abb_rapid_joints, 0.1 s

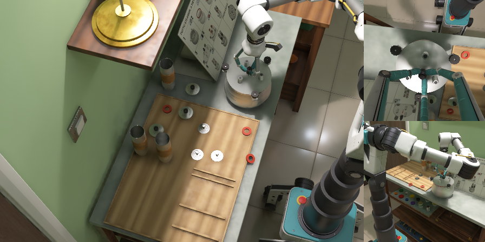R joints 50 63 -49 115 -107 100 159, 423 -276 160, 3 -3 -100, 43 90 -1, 16, tips 0 -17 199, 9 5 199, -14 8 199. Torso joints 442. Base. Camera 292 788 1747, 17 -44 -88, -96 -29 -4
MoveAbsJ [50.0,62.9,-49.3,114.9,-106.7,100.5,159.4], vmax, fine, tool0;
g_MoveTo 16.0;
Set_thumb [0.0,-17.3,198.7];
Set_index [8.6,4.5,198.6];
Set_middle [-14.0,8.1,199.2];
Set_torso [442.5];
Set_base [0.0,0.0,0.0];

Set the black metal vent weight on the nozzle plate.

MoveAbsJ [48.7,62.8,-49.9,114.5,-108.0,98.9,159.2], vmax, fine, tool0;
g_MoveTo 1.3;
Set_thumb [0.0,-10.0,196.7];
Set_index [3.7,1.2,197.0];
Set_middle [-6.0,-0.9,195.2];
Set_base [0.0,-0.1,0.0];
